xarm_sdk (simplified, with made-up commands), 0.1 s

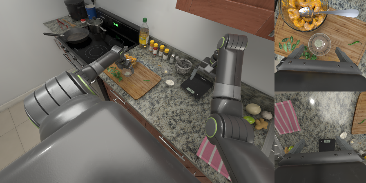R 594 88 1192, 0 0 -100, 0 100 0, 110. L 508 587 1006, 32 10 -94, 28 -96 0, 110. Camera 108 57 1631, 41 42 -81, 71 -70 0
right.set_servo_cartesian([594.4, 87.6, 1191.5, -179.9, -0.1, 179.9])
right.set_gripper_position(850)
left.set_servo_cartesian([508.3, 586.6, 1005.6, -179.8, -19.8, 16.2])
left.set_gripper_position(850)

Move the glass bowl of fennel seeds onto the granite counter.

right.set_servo_cartesian([594.7, 87.7, 1191.4, -180.0, -0.1, 179.9])
left.set_servo_cartesian([516.3, 588.5, 985.9, -179.7, -19.9, 16.3])
